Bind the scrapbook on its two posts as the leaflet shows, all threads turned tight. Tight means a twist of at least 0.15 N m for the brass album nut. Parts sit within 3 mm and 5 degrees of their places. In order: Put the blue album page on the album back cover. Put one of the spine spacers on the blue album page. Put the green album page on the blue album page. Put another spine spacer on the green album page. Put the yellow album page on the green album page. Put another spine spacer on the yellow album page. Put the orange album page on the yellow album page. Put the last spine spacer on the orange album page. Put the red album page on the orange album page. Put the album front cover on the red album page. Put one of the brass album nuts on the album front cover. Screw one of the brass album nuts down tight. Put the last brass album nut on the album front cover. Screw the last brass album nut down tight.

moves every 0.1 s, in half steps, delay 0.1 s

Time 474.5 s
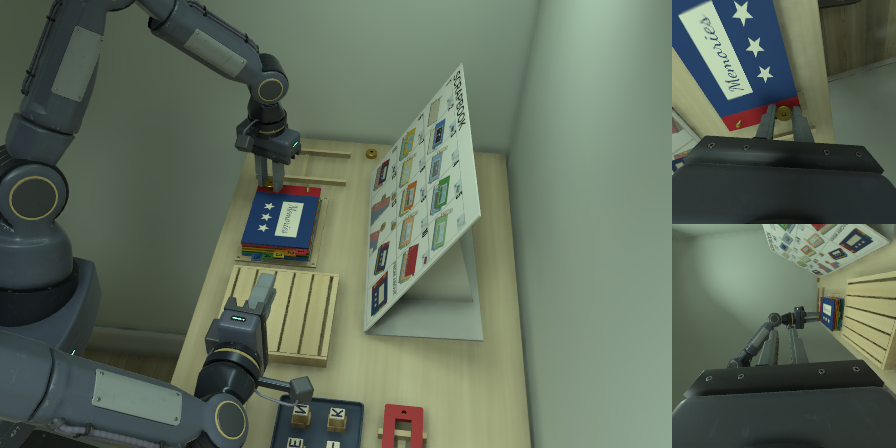C541 R483686435522500598500600500015e415633360 L474730543500600500412500548023e418619526

hold
L496498499500504500500
hold
hold
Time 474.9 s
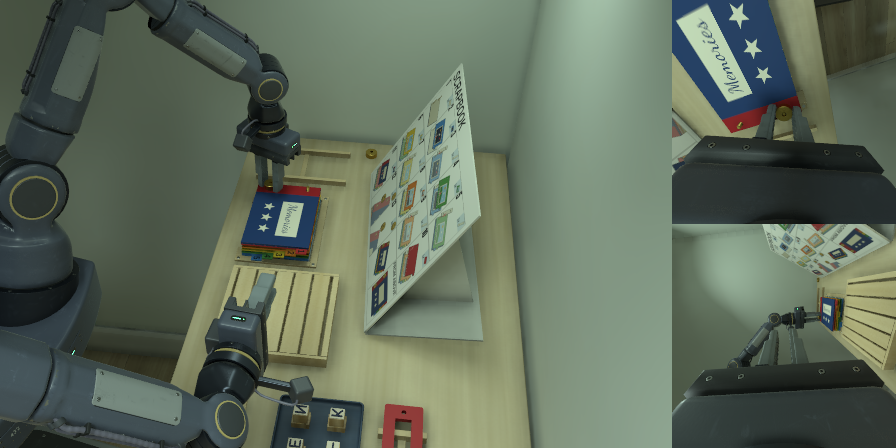C541 R483686435522500598500600500015e415633360 L474730543500600500414500551023e418619526

L497498500500502500513
hold
hold
hold
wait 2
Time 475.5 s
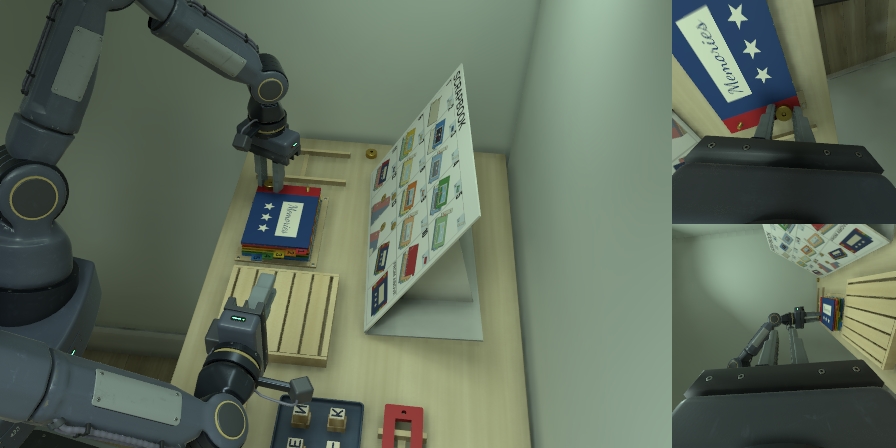C541 R483686435522500598500600500015e415633360 L474730543500600500414500552032e418619526

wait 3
L497496497
L499496496
hold
hold
